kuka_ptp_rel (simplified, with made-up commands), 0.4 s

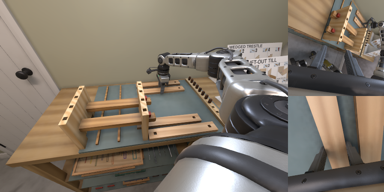R joints 82 66 -97 63 93 -75 -60, 464 -524 28, 0 0 -100, 84 -55 0, 46. L joints 97 61 -70 103 -57 77 -149, 436 162 326, 13 -68 -72, -33 -72 62, 44. Torso joints 457. Base. Camera 104 -56 460, 57 -51 -64, -66 -75 0

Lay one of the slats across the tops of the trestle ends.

R: PTP_REL {A1 7.22, A2 1.10, A3 -1.22, A4 5.64, A5 -0.73, A6 -5.81, A7 4.59}
R: GRIP(34.0)
L: PTP_REL {A1 -0.06, A2 0.07, A3 0.00, A4 -0.02, A5 0.03, A6 -0.01, A7 -0.11}
